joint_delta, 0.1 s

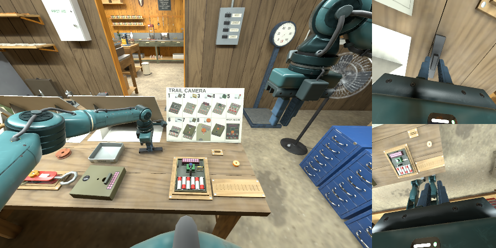R joints 116 55 -88 110 -67 106 -120, 389 -239 1204, 0 1 -100, -3 -100 -1, 17. L joints 86 23 -110 59 97 -69 -49, 584 185 892, 1 0 -100, -100 -9 -1, 21. Torso joints 457. Base. Head 0 37. Camera 116 0 1399, 80 0 -61, 0 -100 0

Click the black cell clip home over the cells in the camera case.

L500500500500500500500479 B500500500 E501500
